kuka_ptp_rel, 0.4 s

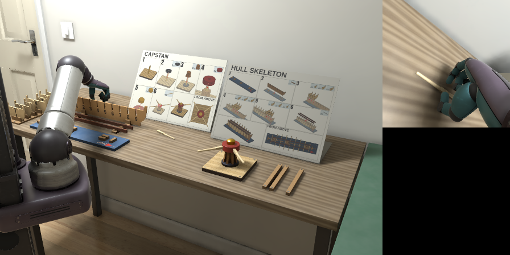R joints -66 63 22 41 -58 68 68, 351 658 810, 4 -12 -99, 93 36 0, 9, tips 17 30 106, 18 64 108, 6 44 74, -10 40 66, -21 39 60. Torso joints 516. Base. Camera 4 -1102 1439, 39 83 -40, 91 -43 -1

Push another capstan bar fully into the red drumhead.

PTP_REL {A1 -0.10, A2 0.64, A3 -0.35, A4 0.33, A5 -0.14, A6 -0.77, A7 0.70}
GRIP(9.0)
